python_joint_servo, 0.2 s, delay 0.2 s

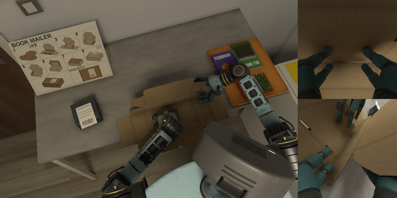R joints 17 27 -11 82 84 -84 -47, 490 -154 950, 7 83 -56, 59 41 70, 63, tips 19 -39 131, 19 40 131, -19 39 131, -19 -39 131. L joints 16 14 -57 108 -7 -87 -32, 434 19 907, 55 -1 -84, 1 100 0, 62, tips 19 38 131, 19 -40 131, -19 -39 131, -19 39 131. Torso joints 813. Base. Camera 22 112 1977, 44 -4 -90, -26 -96 -9
right.servo_j([0.300, 0.464, -0.190, 1.423, 1.461, -1.458, -0.816])
right.gripper.move(0.063)
right.move_thumb(0.019, -0.039, 0.131)
right.move_index(0.019, 0.040, 0.131)
right.move_middle(-0.019, 0.039, 0.131)
right.move_ring(-0.019, -0.039, 0.131)
left.servo_j([0.282, 0.248, -1.001, 1.881, -0.115, -1.512, -0.557])
left.gripper.move(0.062)
left.move_thumb(0.019, 0.038, 0.131)
left.move_index(0.019, -0.040, 0.131)
left.move_middle(-0.019, -0.039, 0.131)
left.move_ring(-0.019, 0.039, 0.131)
torso.move(0.813)
base.move(0.000, 0.000, 0.000)

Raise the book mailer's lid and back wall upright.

right.servo_j([0.379, 0.450, -0.222, 1.326, 1.462, -1.456, -1.247])
right.gripper.move(0.061)
right.move_index(0.019, 0.038, 0.130)
right.move_middle(-0.019, 0.038, 0.131)
left.servo_j([0.389, 0.130, -0.862, 1.668, 0.193, -1.654, -0.702])
left.move_thumb(0.021, 0.037, 0.131)
left.move_index(0.019, -0.042, 0.132)
torso.move(0.811)
